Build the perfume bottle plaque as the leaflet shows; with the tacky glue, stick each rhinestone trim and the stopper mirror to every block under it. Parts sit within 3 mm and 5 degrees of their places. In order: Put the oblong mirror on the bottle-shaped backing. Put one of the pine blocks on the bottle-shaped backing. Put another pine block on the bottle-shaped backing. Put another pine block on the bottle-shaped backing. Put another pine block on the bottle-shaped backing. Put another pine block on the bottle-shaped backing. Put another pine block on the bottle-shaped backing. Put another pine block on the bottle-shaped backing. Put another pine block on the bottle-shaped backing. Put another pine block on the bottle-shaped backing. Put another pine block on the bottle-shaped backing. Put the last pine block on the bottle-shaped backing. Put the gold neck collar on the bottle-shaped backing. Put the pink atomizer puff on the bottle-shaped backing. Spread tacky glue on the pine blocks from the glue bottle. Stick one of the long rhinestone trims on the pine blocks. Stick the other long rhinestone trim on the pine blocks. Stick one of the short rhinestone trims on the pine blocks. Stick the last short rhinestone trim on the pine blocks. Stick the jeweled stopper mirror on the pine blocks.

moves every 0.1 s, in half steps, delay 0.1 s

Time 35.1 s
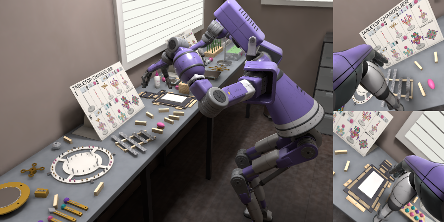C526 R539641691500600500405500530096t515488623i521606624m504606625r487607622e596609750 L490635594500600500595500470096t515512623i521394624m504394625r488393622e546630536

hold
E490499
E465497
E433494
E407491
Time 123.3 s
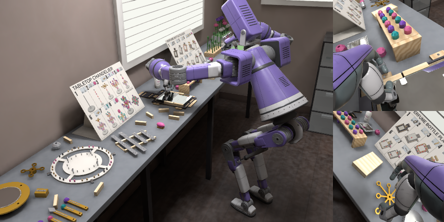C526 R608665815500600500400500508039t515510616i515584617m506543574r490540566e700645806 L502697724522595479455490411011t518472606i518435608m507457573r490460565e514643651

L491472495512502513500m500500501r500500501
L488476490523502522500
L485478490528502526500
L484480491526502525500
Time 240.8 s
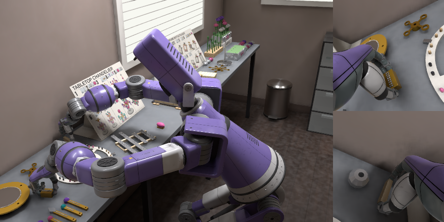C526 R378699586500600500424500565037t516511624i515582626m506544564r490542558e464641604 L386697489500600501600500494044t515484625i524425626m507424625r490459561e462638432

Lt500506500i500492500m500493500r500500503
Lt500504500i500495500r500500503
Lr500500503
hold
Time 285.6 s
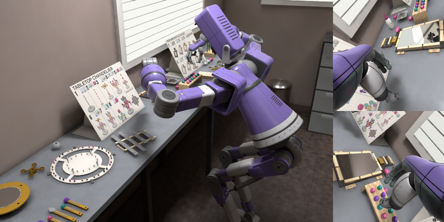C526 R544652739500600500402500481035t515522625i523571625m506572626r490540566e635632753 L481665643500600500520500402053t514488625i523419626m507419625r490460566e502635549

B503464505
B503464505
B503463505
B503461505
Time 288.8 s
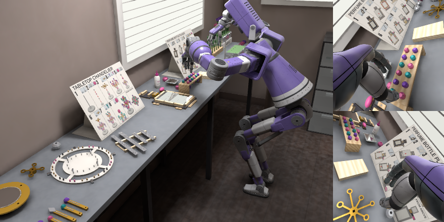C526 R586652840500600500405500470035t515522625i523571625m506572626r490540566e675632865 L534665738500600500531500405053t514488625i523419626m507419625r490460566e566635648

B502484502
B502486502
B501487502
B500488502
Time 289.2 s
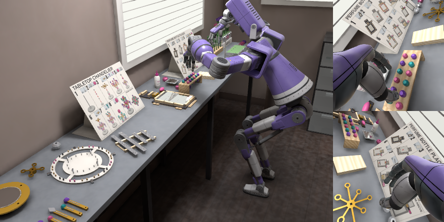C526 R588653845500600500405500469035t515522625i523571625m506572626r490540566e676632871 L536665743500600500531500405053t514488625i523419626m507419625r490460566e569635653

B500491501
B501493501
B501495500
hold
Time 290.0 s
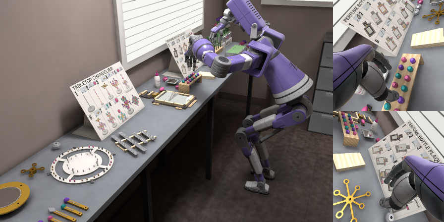C526 R589652848500600500405500469035t515522625i523571625m506572626r490540566e677632875 L537665746500600500532500405053t514488625i523419626m507419625r490460566e570635656

hold
Lt500501500i500498500m500499500
Lt500508501i500490501m499494501r500502510
Lt500517500i499485501m499485501r499493535
Lt501521498i498480498m498479500r497467552
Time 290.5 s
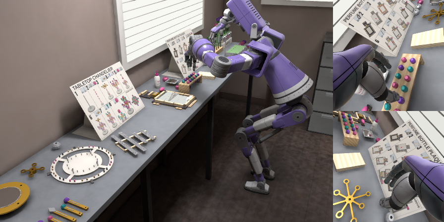C526 R589652848500600500405500469035t515522625i523571625m506572626r490540566e677632875 L537665746500600500532500405070t514496625i523409627m506413626r490462580e570635656

Lt501517498i498487498m498481499r498440543
Li499491498r499446520
Lr499465502
Lr500484498
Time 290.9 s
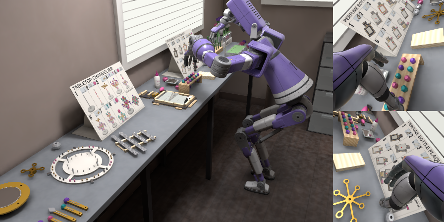C526 R589652848500600500405500469035t515522625i523571625m506572626r490540566e677632875 L537665746500600500532500405096t515512623i521395624m504394625r488401623e570635656

L497500499t500493502i500502501m500501500r500499499
L475502490509490491500t500488502i500507501m500507500r500509500
L445506481520478481500t500484501i500512501m500512500r500512500
L423510472528470475500i500512500m500512500r500512500
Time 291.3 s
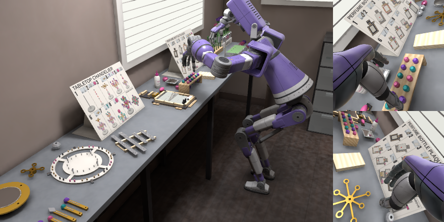C526 R589652848500600500405500469035t515522625i523571625m506572626r490540566e678632875 L532665744506600507539504408084t516501625i521403626m504401625r488404622e571637655

L409512467535466471500t499491500i500510500m500512500r500510500
L403514464536464469500t499496500i500504500m500506500r500505500
L401514463536462469500t500497500i500504500m500505500r500503500
L404514466536462469500t500498500i499500500m500499500
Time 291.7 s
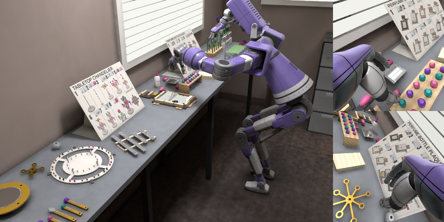C526 R589652848500600500405500469035t515522625i523571625m506572626r490540566e678632875 L509668737525588540567515427065t515492625i521413626m504412625r488413622e571640655

L404516466536460469500t500494500i500502500m500501500
L410522474534462469500t500499500i500502500m500503500
L416526484534462469500t500498500m500502500e475514526
L420534498536462469500t500502500m500502500
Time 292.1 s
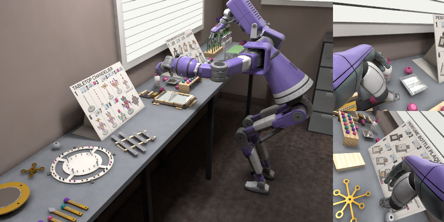C526 R589652848500600500405500469035t515522625i523571625m506572626r490540566e678632875 L492671733528570566586513450061t515490625i521414626m504414625r488414622e567644659

L425542511536462469500t500502500m500501500e473540536
L436548524532464470500e477550534
L452546529528470475500e484550530
L472532523519480484500
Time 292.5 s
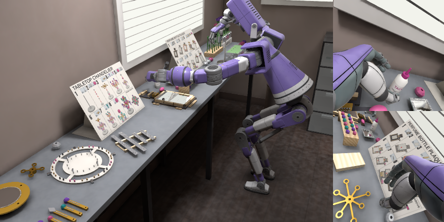C526 R589652848500600500405500469035t515522625i523571625m506572626r490540566e677632875 L477681738521543588597500477062t515491625i521415626m504414625r488414622e561653667

hold
L499502503
hold
L501500502
L501500502
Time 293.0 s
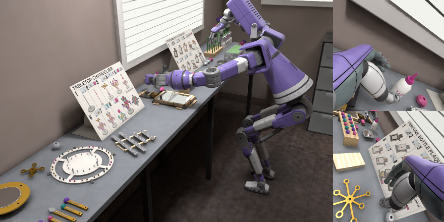C526 R589653848500600500405500469035t515522625i523571625m506572626r490540566e678632875 L476682739520542589598500479062t515491625i521415626m504414625r488414622e561655668

L505508513
L509522531e500516504
L509526540e500524509
L508524538e501526511
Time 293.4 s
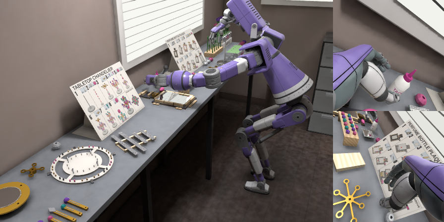C526 R589653848500600500405500469035t515522625i523571625m506572626r490540566e677632875 L478685744520542588598500479062t515491625i521415626m504414625r488414622e561658669

L509518536501498502500e500524509
L508514534e499516507
L507510532e497512508
L507510532
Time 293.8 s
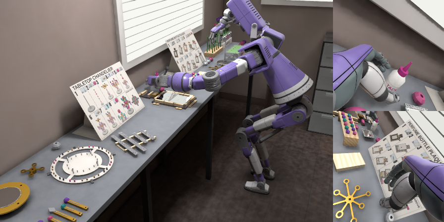C526 R589653848500600500405500469035t515522625i523571625m506572626r490540566e677632875 L479688752518542589598500479062t515491625i521415626m504414625r488414622e561662671

L505506524
hold
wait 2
Lt500497500i500504500m500505500r500504500
Lt500496500r500505500
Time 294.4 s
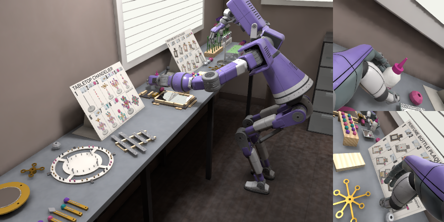C526 R589652848500600500405500469035t515522625i523571625m506572626r490540566e677632875 L480689755519542589598500479062t515491625i521415626m504415625r488414622e560662672

Li500504500m500505500r500505500
Lt500496500i500505500m500505500r500505500
Lt500496500i500505500m500505500r500505500
Li500505500m500505500r500505500
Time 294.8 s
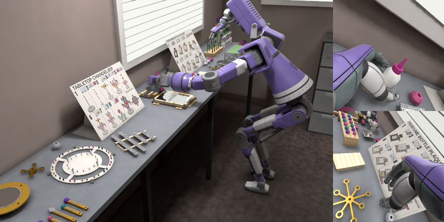C526 R589652848500600500405500469035t515522625i523571625m506572626r490540566e677632875 L480689755519542589598500479051t515487625i521421626m504422625r488421622e560662672

Lt500496500i500506500m500505500r500505500
Lt500496500i500506500m500505500r500505500
Lt500496500i500506500m500505500r500505500
Lt500495500i500506500m500505500r500505500
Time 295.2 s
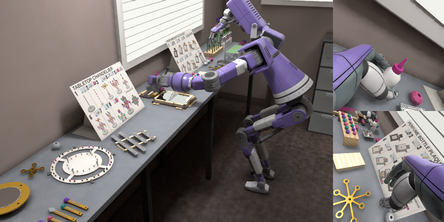C526 R589652848500600500405500469035t515522625i523571625m506572626r490540566e677632875 L480689755518542589598500479038t515482625i521429626m504428626r488428622e560662672

Lt500495500i500506500m500505500r500505500
Lt500495500i500506500m500503500r500505500
Lt500496499i500503499m500502499r500507500
Lt501484496i500507497m500504498
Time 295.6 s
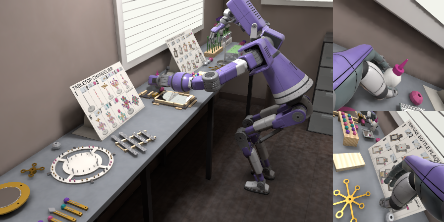C526 R589652848500600500405500469035t515522625i523571625m506572626r490540566e677632875 L480689755518542589598500479033t515480625i521433626m504431626r488433622e560662672

Lt502473492i500512495m500507497r500504499
Lt502469490i499515495m500508497r500505498
Lt501471491r500506498
Lr500505498
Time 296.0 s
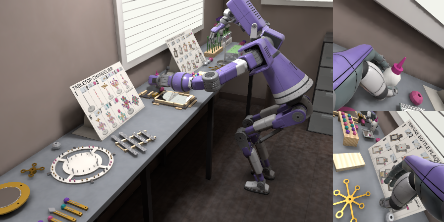C526 R589652848500600500405500469035t515522625i523571625m506572626r490540566e677632875 L480689755518542589598501479030t516478624i521434625m504432625r487434622e560662672

L500502500i500516495
hold
hold
L500492500
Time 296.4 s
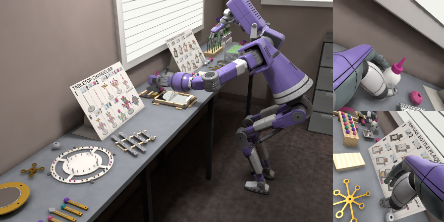C526 R589652848500600500405500469035t515522625i523571625m506572626r490540566e678632875 L480689755518542589598501479030t516478624i521434625m504432625r487434622e560662672

L500478500
L501454497
L501436493t499472491r501504499
L502424486
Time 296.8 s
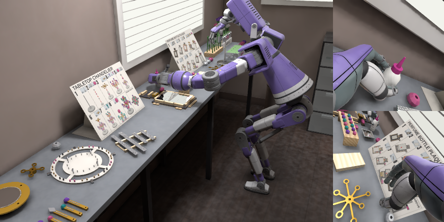C526 R589653848500600500405500469035t515522625i523571625m506572626r490540566e677632875 L480683754518542589598501480030t516478624i521434625m504432625r487434622e560658670

L503428479
L501456484
L499484494
hold
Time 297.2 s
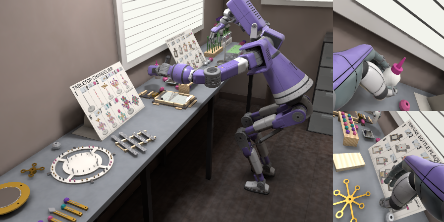C526 R589652848500600500405500469035t515522625i523571625m506572626r490540566e677632875 L481671751518542589598500480030t516478624i521434625m504432625r487434622e561654668

hold
B500500501
B499497510
B498492526
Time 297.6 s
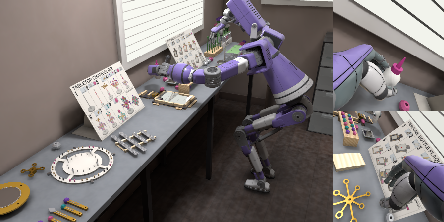C526 R588652848500600500405500468035t515522625i523571625m506572626r490540566e676632875 L481671749518542589598500480030t516478624i521434625m504432625r487434622e562654667

B498487544
B497483557
B497480563
B497481561
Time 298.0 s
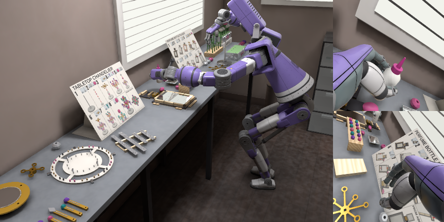C526 R577652840500600500411500454035t515522625i523571625m506572626r490540566e660632880 L486671726504542591600500496030t516478624i521434625m504432625r487434622e579654657

B497483555
B497488542
B498493524
Lt499472491i499515496r501506498
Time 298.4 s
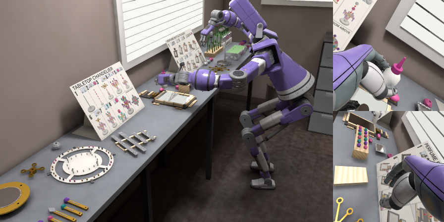C526 R569652832500600500418500443035t515522625i523571625m506572626r490540566e646632883 L493671707492542590600501509030t516478624i521434625m504432625r487434622e595654651

hold
hold
hold
hold
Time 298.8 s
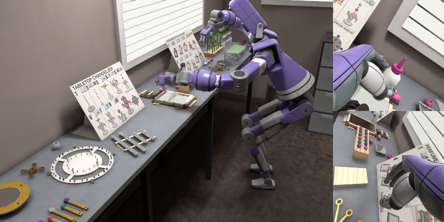C526 R569652832500600500418500443035t515522625i523571625m506572626r490540566e646632883 L493671707492542590600500509030t515478624i521434625m504432625r488434622e594654651

L489500504482506503500
L477500506464512504500
L469498510454516506500
L467500510448518507500
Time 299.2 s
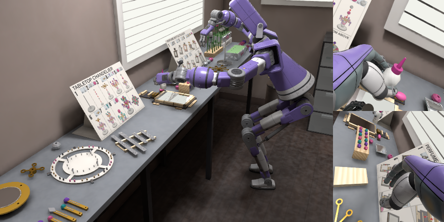C526 R569652832500600500418500443035t515522625i523571625m506572626r490540566e646632883 L489672708497561580600504500030t515478624i521434625m504432625r488434622e588651656

L466500512445520508500
L464500513445520508500
L464502514445518508500
L466504514443518510500
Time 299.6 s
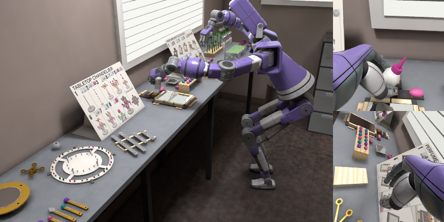C526 R569652832500600500418500443035t515522625i523571625m506572626r490540566e646632883 L482673710503587548598506483030t515478624i521434625m504432625r488434622e577643670

L466502514445520510500e462460574
L464502516443520510500e460460584
L466502516445518512500
L468504516446518516500t498472491
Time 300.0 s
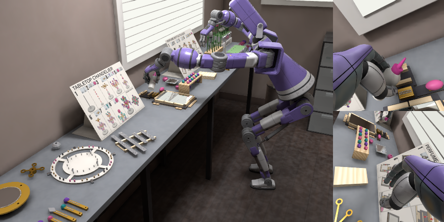C526 R569652832500600500418500443035t515522625i523571625m506572626r490540566e646632883 L473674711499600503594502465030t515478624i521434625m504432625r488434622e569636686

L468504514447516524500
L470504513452516529500
L472504513455518532500
L472504513455518532500
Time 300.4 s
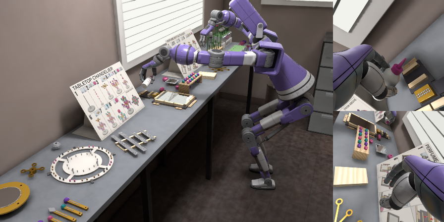C526 R569652832500600500418500443035t515522625i523571625m506572626r490540566e646632883 L466675713476592469587506452030t515478624i521434625m504432625r488434622e568635691

L472508513453518533500e500496502
L472510513453518533500
L473512511455516532500
L473516511453516533500
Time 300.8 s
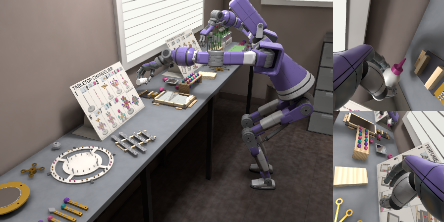C526 R569652832500600500418500443035t515522625i523571625m506572626r490540566e646632883 L459676714451568445579507439030t515478624i521434625m504432625r488434622e567636692

L473520509453518533500
L475522508453518531500
L477520506458516528500
L480518503466512524500
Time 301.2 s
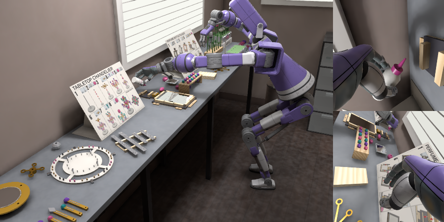C526 R569652832500600500418500443035t515522625i523571625m506572626r490540566e646632883 L453679715434539436570502429030t515478624i521434625m504432625r488434622e566642695

L488510502480508516500
L498502500493502505500
hold
hold
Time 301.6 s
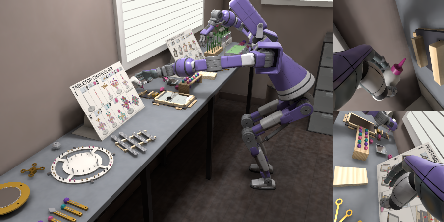C526 R569652832500600500418500443035t515522625i523571625m506572626r490540566e646632883 L452680716430528435568500427030t515478624i521434625m504432625r488434622e566645697

L500512498504500497500
L497522496507500495500
L497524496
L500522498
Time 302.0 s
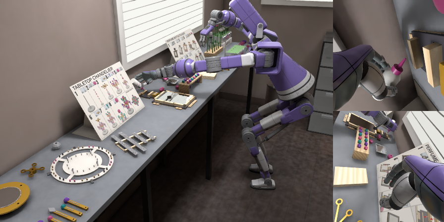C526 R569652832500600500418500443035t515522625i523571625m506572626r490540566e646632883 L452684715430532436568500427030t515478624i521434625m504432625r488434622e566647697

L502512500
L502500500
L513488494e501480482
L528480485
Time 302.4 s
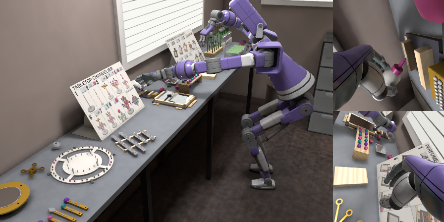C526 R569653832500600500418500443035t515522625i523571625m506572626r490540566e646632883 L453684714430531436568501427030t515478624i521434625m504432625r488434622e566646696

L544484476
L552498473
L537512481
L517518491
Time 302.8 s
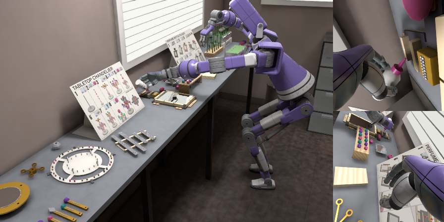C526 R569652832500600500418500443035t515522625i523571625m506572626r490540566e646632883 L462684710430531436568501427030t515478624i521434625m504432625r488434622e570643683

L504514499
L504502497
L515490481500498498500
L528480461
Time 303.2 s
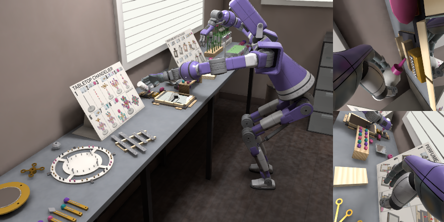C526 R569653832500600500418500443035t515522625i523571625m506572626r490540566e646632883 L465684707431532435569500427030t515478624i521434625m504432625r488434622e571643680

L542484442500496500500
L549496432500494500500e537486435
L538510449
L518518476
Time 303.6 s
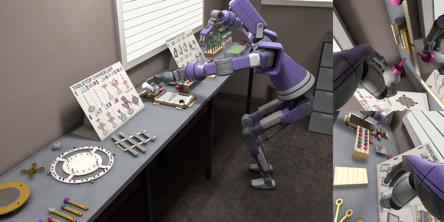C526 R569652832500600500418500443035t515522625i523571625m506572626r490540566e646632883 L473683696432532433570500429030t515478624i521434625m504432625r488434622e578640668

L505516493
L501506496500498500500
L507490483500494500500t500472491m501507498
L516480463500490500500
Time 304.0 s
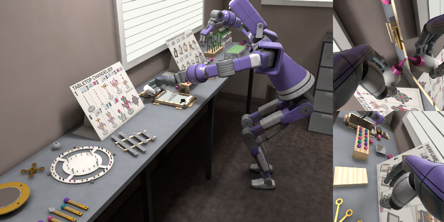C526 R569653832500600500418500443035t515522625i523571625m506572626r490540566e646632883 L475684692435532431572500431030t515478624i521434625m504432625r488433622e579641667

L524482441500484500500
L527496434500482500500
L518510452500486500500
L508520476500492500500
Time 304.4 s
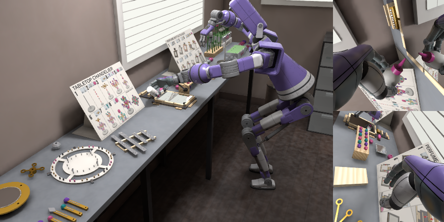C526 R569652832500600500418500443035t515522625i523571625m506572626r490540566e646632883 L479683681442532425579500438030t515478624i521434625m505432625r488433622e583641661

L503516491
hold
hold
hold
L519488493500496500500e508488490
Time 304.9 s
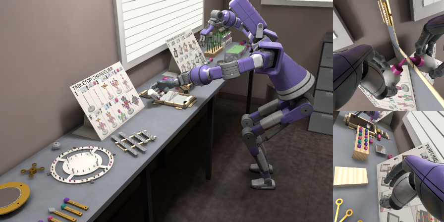C526 R569652832500600500418500443035t515522625i523571625m506572626r490540566e646632883 L480685680443532424580500440030t515478624i521434625m505432625r488433622e583642661

L539480481498490500500
L558484471500486500500
L563496466500484500500
L546510476500488500500
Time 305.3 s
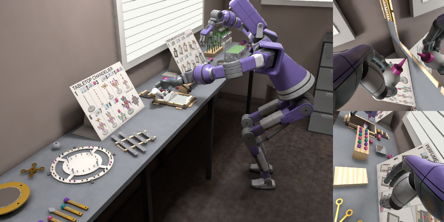C526 R569652832500600500418500443035t515522625i523571625m506572626r490540566e646632883 L489683675449532420584500446030t515478624i521434625m505432625r488433622e589640654

L524520488500492500500
L508514497
L504502499
L519490491500496500500
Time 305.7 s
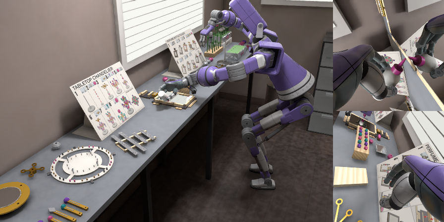C526 R569653832500600500418500443035t515522625i523571625m506572626r490540566e646632883 L494685673452532418587500450030t515478624i521434625m505432625r488433622e590642653

L537480481500490500500
L556484472500484500500e528492477
L565496466498480500500e532494474
L548512475500486498500
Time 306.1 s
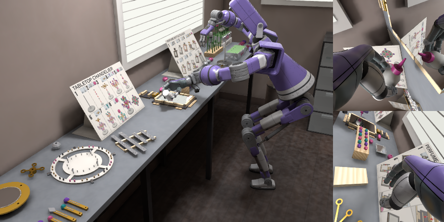C526 R569653832500600500418500443035t515522625i523571625m506572626r490540566e646632883 L506682667461531413591501459030t515478624i521434625m505432625r488433622e596641649

L524520488500492498500
L508514497
L504504501t501472491r500507497
L519490505
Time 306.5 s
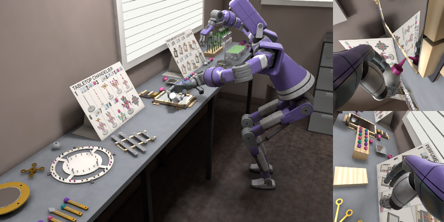C526 R569652832500600500418500443035t515522625i523571625m506572626r490540566e646632883 L509685665464531412593500462030t515478624i521434625m505432625r488433622e597642648

L536480510
L556484517
L562496519r501505498
L547510514
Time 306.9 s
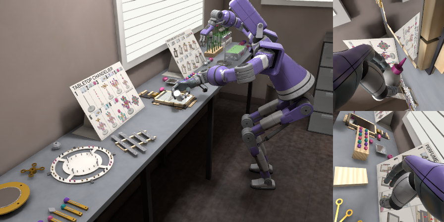C526 R569652832500600500418500443035t515522625i523571625m506572626r490540566e646632883 L520683669464532412592500462030t515478624i521434625m505432625r487434621e602642645

L523520506
L507516503
L503504504
L509490519
